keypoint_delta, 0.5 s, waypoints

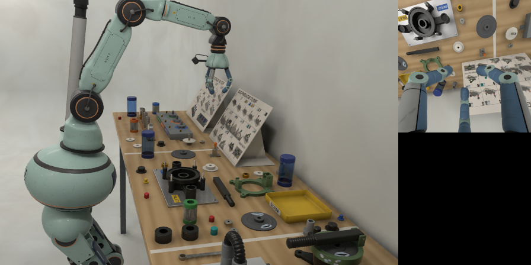R 83 305 1567, 0 100 0, 44 0 90, 52, tips 0 -34 147, 29 17 146, -29 17 146. Base. Camera 641, 2 30 95, 100 -5 0

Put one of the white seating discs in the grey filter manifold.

R629623452471500517528500483t500500500i501500501m499501501 B500500500
